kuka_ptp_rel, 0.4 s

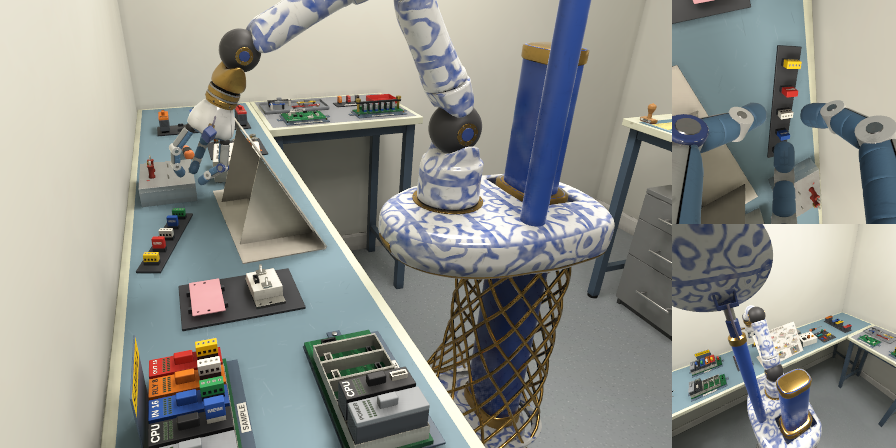R joints -1 20 -2 100 -8 35 45, 613 -30 213, 42 -10 -90, 68 -63 39, 31, tips 0 -24 146, 20 12 146, -20 12 147. Torso joints 582. Base. Camera 633 961 578, -27 -85 -45, -95 30 0

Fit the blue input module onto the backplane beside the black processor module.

PTP_REL {A1 13.76, A2 4.70, A3 4.15, A4 -6.39, A5 4.67, A6 -3.59, A7 -23.20}
GRIP(31.9)
